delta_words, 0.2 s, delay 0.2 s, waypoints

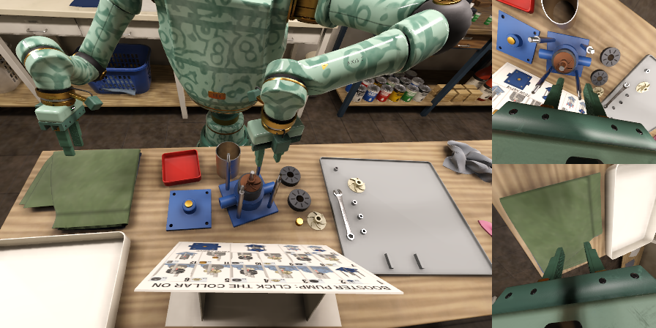R -413 489 387, -7 94 -33, 11 -32 -94, 38. L 90 441 340, 1 100 1, 95 -1 32, 38. Base. Camera 660, 6 81 59, 100 -8 0

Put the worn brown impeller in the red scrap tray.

R up 1 tipaway 0 L left 32 ccw 3 B500499500
